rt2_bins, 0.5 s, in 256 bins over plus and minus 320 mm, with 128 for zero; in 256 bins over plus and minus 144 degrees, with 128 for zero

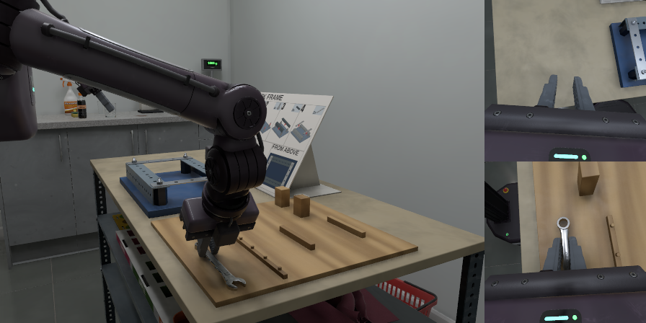R 381 -405 26, 3 59 -80, 100 -4 0, 12. L 361 428 216, 56 -11 -82, -20 -98 0, 24. Base. Camera 148 -998 309, 44 87 -20, 89 -45 -1

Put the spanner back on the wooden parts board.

0 128 128 128 128 128 128 187 128 128 128 128 128 128 199 128 128 128
